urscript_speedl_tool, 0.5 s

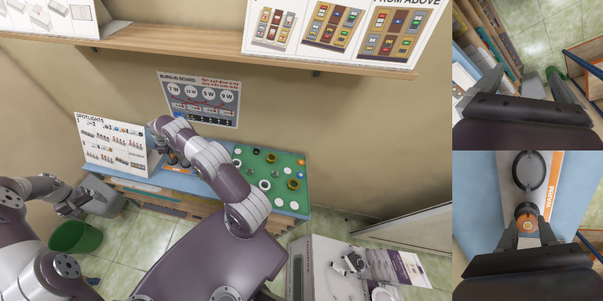R -318 741 524, 1 100 -1, 0 -1 -100, 42. L -567 683 209, 0 100 0, -74 0 -67, 94. Base. Head -42 53. Camera 813, 0 80 60, 100 0 0

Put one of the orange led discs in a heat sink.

speedl(in_tool([0.000, -0.003, 0.017, 0.00, 0.00, 0.00]), a=5) # right
rq_move(158) # right
speedl(in_tool([0.000, 0.000, 0.000, 0.00, 0.00, 0.00]), a=5) # left
rq_move(0) # left
set_base([0.000, 0.000, 0.000])
set_head([0.00, 0.00])
